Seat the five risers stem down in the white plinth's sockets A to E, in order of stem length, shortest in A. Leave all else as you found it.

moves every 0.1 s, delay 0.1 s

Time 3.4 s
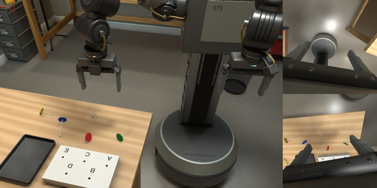C541 R465628405500600500600500491110e453532461 L575619389500600500400500510110e630522415

hold
R500502500 L500502500
R500508500e500509500 L500509500e500509500
R500517500e500518500 L500517500e500517500
R500524500e500523499 L501524500e500523499
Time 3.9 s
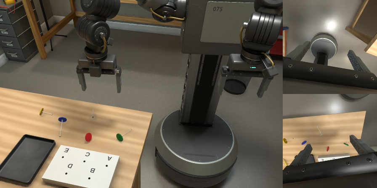C541 R465632405500600500600500491110e453536461 L575623389500600500400500509110e630526415

R500526500e499523498 L500526500e500523498
R500523500e499522499 L500523500e500522499
R501522500e500522500 L500522500e500522500
R501521500e500522500 L500521500e500522501
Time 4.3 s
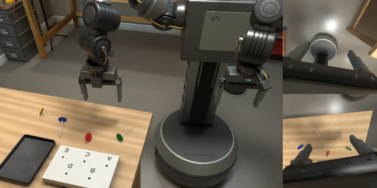C541 R465642404500600500600500491110e453545460 L575634389500600500400500509110e629535414

R500521501e500522501 L501521500e500521500
R500517500e501519502 L500517500e501519502
R500510500e502513502 L500510500e501513503
hold
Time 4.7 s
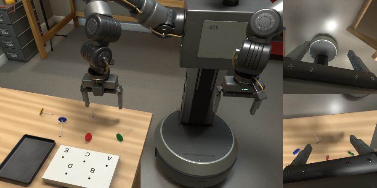C541 R465650404500600500600500491110e453553461 L575641388500600500400500509110e630543415

hold
hold
hold
R500500500500499500460 L500500500
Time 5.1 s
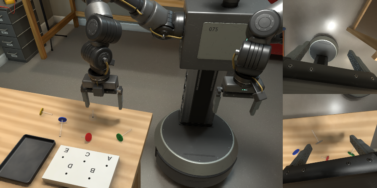C541 R465650404500600500600500491110e453553461 L575641388500600500400500509110e630543415

R499499498500492500460
R498499496500483500460
R497499494500474499460
R496499493499467499460
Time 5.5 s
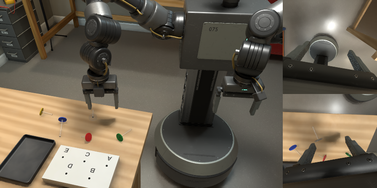C541 R464649403501600500599499513070e454553460 L575641388500600500400500509110e630543415

R496499491499462499473
R496499491499460500500
R495499491499460500500e499504495
R496499491499460499500e497505497
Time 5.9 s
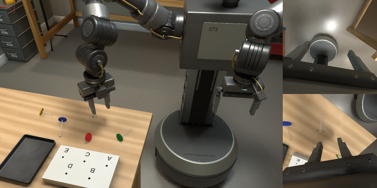C541 R462649399502600499576499565043e455552457 L575641388500600500400500509110e630543415

R495499492498460499500
R495499492498460500500e501501495
R496498491498459500500e499504495
R496499491498460500500
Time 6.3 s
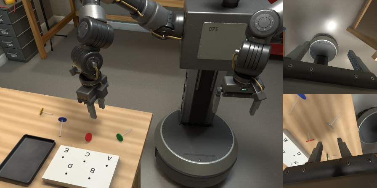C541 R460648396503600499527500596043e455554455 L575641389500600500400500509110e630543415

R495499491498460500500e503500495
R495499491498460500500e500503495
R496499492498460500500
R496499491497460500500e501502495
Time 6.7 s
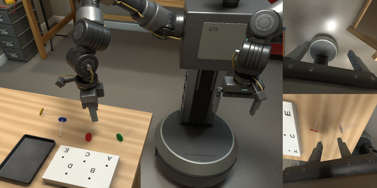C541 R458648392505600498469503595043e456554453 L575641388500600500400500509110e630543415

R495498491497460500500e500504495
R495499492497460500500
R495499491497460500500e501502494
R496499491497460500500e501502494
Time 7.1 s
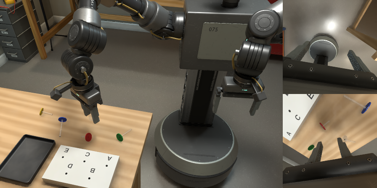C541 R456647388506600497421507561043e457555451 L575641388500600500400500509110e630543415

R496499491497460500500e502502494
R496499491496459501500e502503494
R496499491496459501500e503502494
R496500492496460500500e502503493
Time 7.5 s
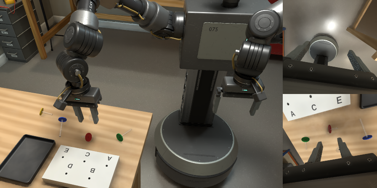C541 R454647384508600497400508506043e458556448 L575641388500600500400500509110e630543415

R495501491496460500500e502503493
R495502491496460501500e503502493
R496503492496460501500e501504493
R497505493496460501500e501504494
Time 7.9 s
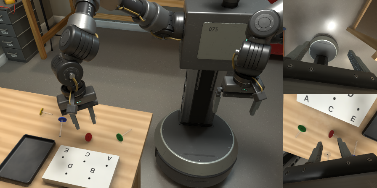C541 R452648380509600496414506450043e459557445 L575641388500600500400500509110e630543415

R499507495495461501500
R500509497496464501500e500503497
R501507499497471500500e497505499
R500505500497478500500e497504500
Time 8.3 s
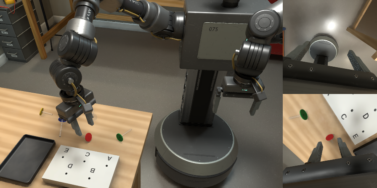C541 R452651379511599496450502414043e459559443 L575641388500600500400500509110e630543415

R500502500498487500500
hold
hold
hold
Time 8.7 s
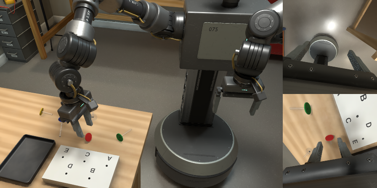C541 R452652379511599495460500408043e459559443 L575641388500600500400500509110e630543415

R502511500
R503521501
R502523500
R502518499
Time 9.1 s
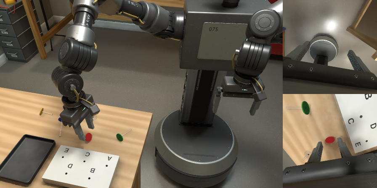C541 R453659379511599495460500408043e457562442 L575641388500600500400500509110e630543415

R502512500
R501507501
R500503500
hold
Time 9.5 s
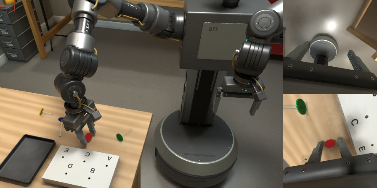C541 R453662379511599495460500408043e457564441 L575641389500600500400500509110e630543415

hold
R501500500500500500460
R500500501500500500460
R500500501500500500460
R500499500500500500470
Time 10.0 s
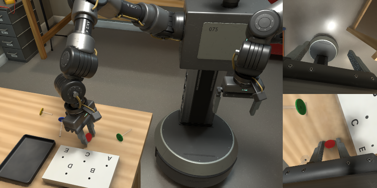C541 R453662379511599495460500408029e457564441 L575641388500600500400500509110e630543415

hold
R500494500
R500487500
R500480500
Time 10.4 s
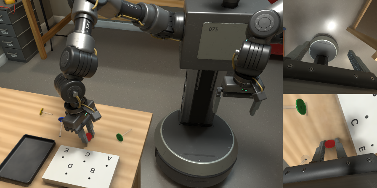C541 R453661379511599495460500408029e457563441 L575641388500600500400500509110e630543415

R501477500
R501484500
hold
hold
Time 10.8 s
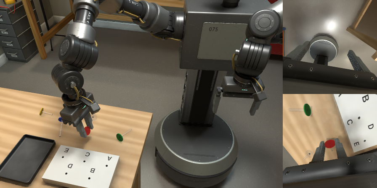C541 R454653379511599495460500408029e459559442 L575641389500600500400500509110e630543415

R500500501
hold
R501499500499500500500
R502497496496504499500
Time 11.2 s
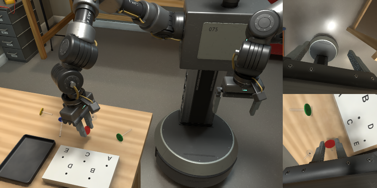C541 R453653379511599495460500408029e459559443 L575641389500600500400500509110e630543415

R504493493492508498500
R506489489487511497500
R508486487484514495500
R510486484482516493500
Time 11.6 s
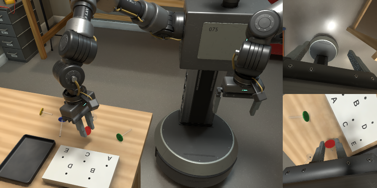C541 R455650375513597480449489415029e452560452 L575641388500600500400500509110e630543415

R511488482481517492500
R511491481481516490500e475524528
R512492480481516489500e476529524
R512494480481515488500e479530520
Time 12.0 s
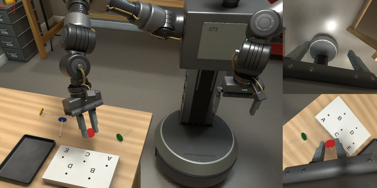C541 R460646368517586452428477435029e442570463 L575641388500600500400500509110e630543415

R513495480481515488500
R513496480481514487500
R513497480481513485500
R512498481480511484500
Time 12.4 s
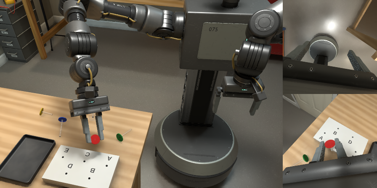C541 R466643359518566427412478458029e436581468 L575641388500600500400500509110e630543415

R512498481480510484500
R512500480482509484500
R512502481483508485500
R510505485485506487500e502515482
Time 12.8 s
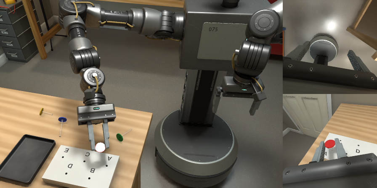C541 R470643351518540410403491477029e433592466 L575641389500600500400500509110e630543415

R507508491489504490500e504508482
R503510496494502495500e504504485
R501511499e503501490
R501509500499500500500e502499493
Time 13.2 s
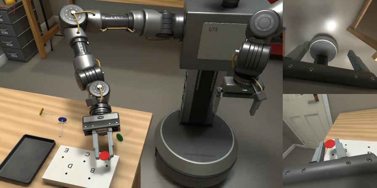C541 R473646347517526405401501483029e435594460 L575641388500600500400500509110e630543415

R501506500e503498493
hold
hold
R500500500
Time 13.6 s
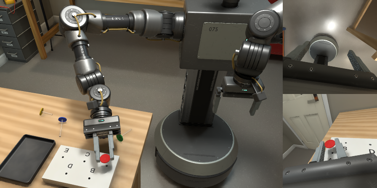C541 R473648347517525405402500483029e436593458 L575641388500600500400500509110e630543415

hold
R500501500
R501502501
R501504502e501498498
R501505503e502497496
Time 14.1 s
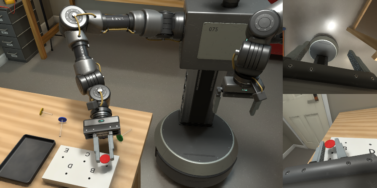C541 R473649348517525405402500483029e436593458 L575641388500600500400500509110e630543415

R500504501e502496496
R500504500e503497494
R500504500e501499497
R500503500
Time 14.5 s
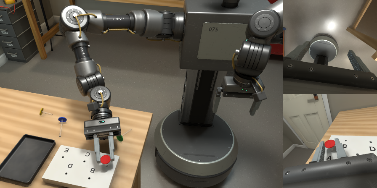C541 R473651348517525405402500483029e437592456 L575641388500600500400500509110e630543415

R500505500
R500505500
R500506500
R500505500
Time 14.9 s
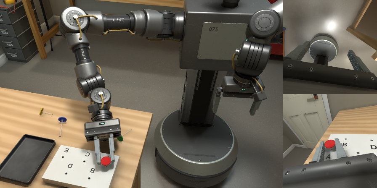C541 R473653348517525405402500483029e437593455 L575641388500600500400500509110e630543415

R500505500
R500504500
hold
hold
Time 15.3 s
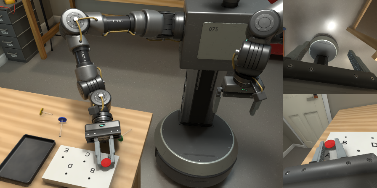C541 R473654348517525405402500483029e437594454 L575641389500600500400500509110e630543415

R500501500501500500514
hold
hold
hold
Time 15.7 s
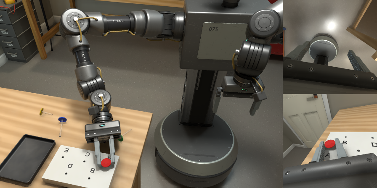C541 R473655348517526405402501483043e437594454 L575641388500600500400500509110e630543415

hold
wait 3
R500499505
R499497510
R498496515
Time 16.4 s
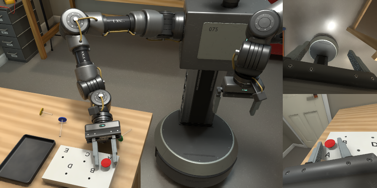C541 R473654349517526405402501483043e436594456 L575641388500600500400500509110e630543415

R496495517500500499500
R490494521504501496500
R483493524509503491500
R476492526515505486500
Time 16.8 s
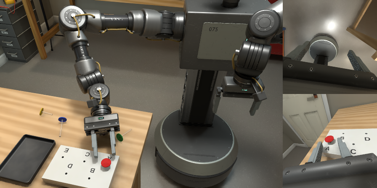C541 R469652357517529406401505484043e432594469 L575641388500600500400500509110e630543415

R471493527519507483500
R468493527521510481500
R467495526522512480500
R466495525523514481500
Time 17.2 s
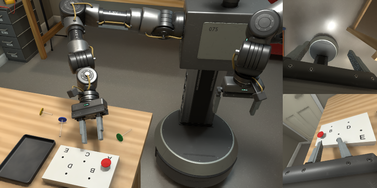C541 R457649368517548414405532500043e430594486 L575641389500600500400500509110e630543415

R465496526523515482500
R465496526523517484500
R465497526523518485500
R464497526522519486500
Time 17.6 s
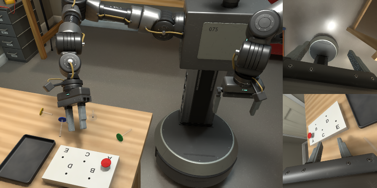C541 R443648379514570430420550533043e432583489 L575641389500600500400500509110e630543415

R465499527522520487500
R465499527522521488500
R466499526522522490500
R466499525522523492500
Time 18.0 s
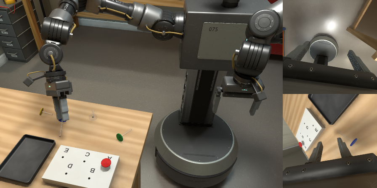C541 R429648390512586451444547568043e436573484 L575641389500600500400500509110e630543415

R466500525521524493500
R466500525520524495500
R466501526520524496500
R467503526519523498500
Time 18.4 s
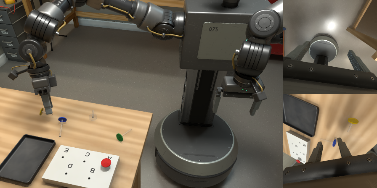C541 R414648401508596475476526593043e441566471 L575641389500600500400500509110e630543415

R469505524518522500500
R478509517515519501500
R489512508511514501500
R496509503506508501500
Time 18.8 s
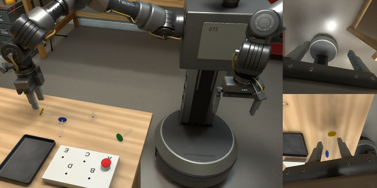C541 R403651409505600496506504600043e445567457 L575641388500600500400500509110e630543415

R499503501
hold
hold
R501509500
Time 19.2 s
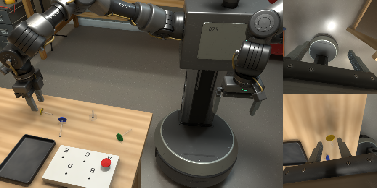C541 R403652410504600499510500599043e445568456 L575641389500600500400500509110e630543415

R502519500
R501521501
R500517501
R501512500500500500500
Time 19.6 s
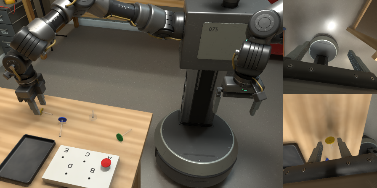C541 R403659410504600499510500599043e443572457 L575641388500600500400500509110e630543415

R501507500
R501503500
hold
hold
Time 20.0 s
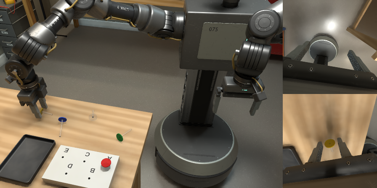C541 R403662410504600499510500599043e443573457 L575641388500600500400500509110e630543415

R500499500500500500460
R500500500500500500460
R500500500500500500460
R500500500500500500470
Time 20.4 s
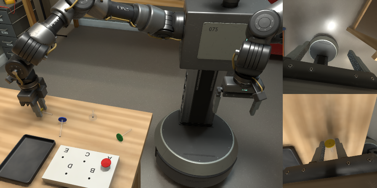C541 R403662410504600499510500599029e443573457 L575641388500600500400500509110e630543415

R500499500
R500494500
R500487501
R500480501
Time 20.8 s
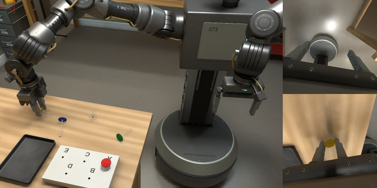C541 R403660410504600499510500599029e443571457 L575641388500600500400500509110e630543415

R501477500
R501484500
hold
R500499500
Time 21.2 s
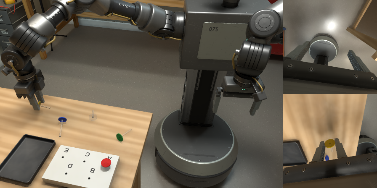C541 R403653410504600499510500599029e445568457 L575641388500600500400500509110e630543415

hold
hold
hold
R506496492496495501500
R512492484492489501500
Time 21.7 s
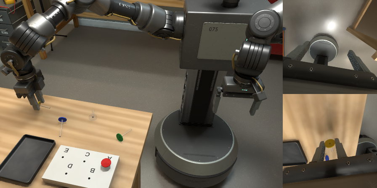C541 R403653410504600499510501600029e445567458 L575641388500600500400500509110e630543415

R520487475487484502500
R526484469483480504500
R529483464481477506500
R530486463481476507500
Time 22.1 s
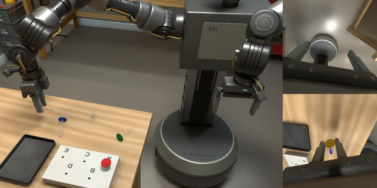C541 R412648398502598480484520597029e443564468 L575641388500600500400500509110e630543415

R530489462480477509500
R530492461480477510500
R531494461480477512500
R531495462480478514500
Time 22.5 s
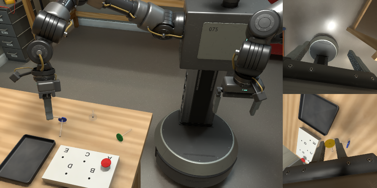C541 R425643382501589454449540576029e440567475 L575641389500600500400500509110e630543415

R531496462480480516500
R530497462481481517500
R530498462481482518500
R530499461481482520500
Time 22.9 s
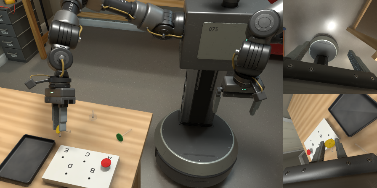C541 R438641366499572431421542545029e438571473 L575641389500600500400500509110e630543415

R530499462481484521500
R530499462481486522500
R531501462482488522500
R530502463483490522500
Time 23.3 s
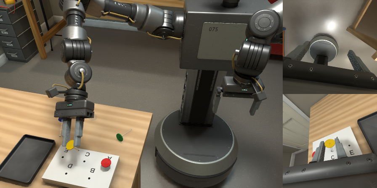C541 R451641350497550414404523517029e440575462 L575641389500600500400500509110e630543415

R525506469486492519500
R519509477489494514500
R510511487494497508500
R503512496
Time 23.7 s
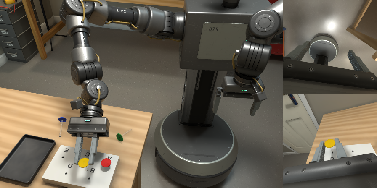C541 R461643338496533406400501505029e443580449 L575641388500600500400500509110e630543415

R500509500
R500506500
R500503500
hold
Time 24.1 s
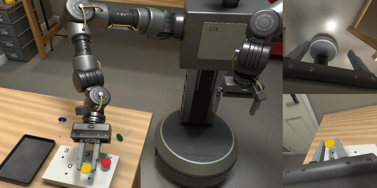C541 R461646338496532405400500504029e443582448 L575641389500600500400500509110e630543415

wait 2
R500501500
R500503500
R500504500
R500504500
